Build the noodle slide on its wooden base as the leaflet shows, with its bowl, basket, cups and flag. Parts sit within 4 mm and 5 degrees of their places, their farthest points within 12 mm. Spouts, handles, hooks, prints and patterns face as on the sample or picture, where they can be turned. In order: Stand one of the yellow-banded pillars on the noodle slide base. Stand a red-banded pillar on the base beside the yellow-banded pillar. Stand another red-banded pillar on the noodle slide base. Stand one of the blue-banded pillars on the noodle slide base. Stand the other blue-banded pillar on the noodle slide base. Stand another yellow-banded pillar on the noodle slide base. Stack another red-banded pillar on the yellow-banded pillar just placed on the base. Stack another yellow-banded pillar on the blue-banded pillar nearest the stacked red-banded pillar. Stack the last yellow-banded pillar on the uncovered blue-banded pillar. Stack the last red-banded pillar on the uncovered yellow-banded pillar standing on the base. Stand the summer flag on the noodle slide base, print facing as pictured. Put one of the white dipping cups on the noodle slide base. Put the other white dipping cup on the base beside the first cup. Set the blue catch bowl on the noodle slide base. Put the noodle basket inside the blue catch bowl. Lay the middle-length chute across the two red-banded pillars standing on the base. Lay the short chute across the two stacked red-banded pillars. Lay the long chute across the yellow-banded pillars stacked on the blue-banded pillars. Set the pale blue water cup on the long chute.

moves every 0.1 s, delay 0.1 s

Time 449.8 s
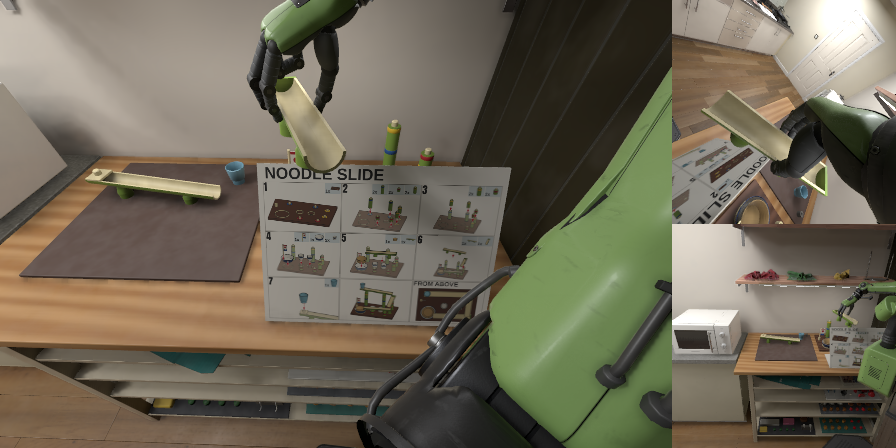C545 R486540343487598513408492463041t515519624i524575626m506575625r490543556e565489299 E460545

R496497502501504500500t500519496
R492494505501509500500
R489495512500514500500
R487499520499516502500
R486505527499517504500
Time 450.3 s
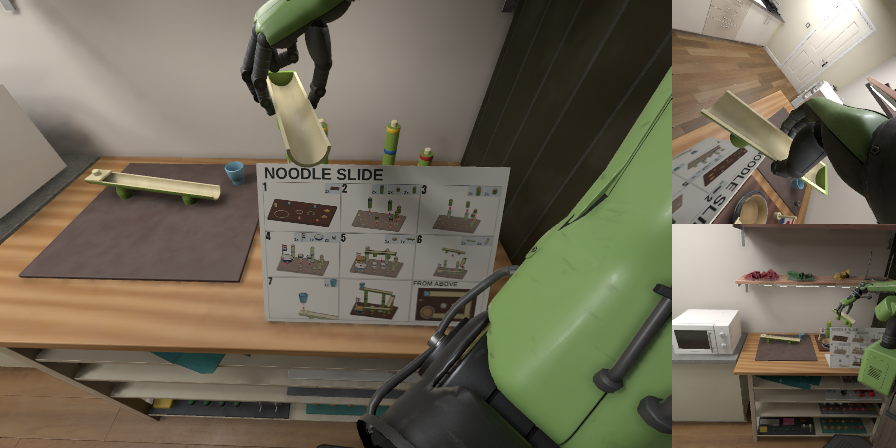C545 R483539345489598515404493475041t514519624i524575626m506575625r490543556e562487297 E460545

R485509531500517505500
R484511531502516506500
R485511530503516507500
R488513529503515509500
R493515530502514511500
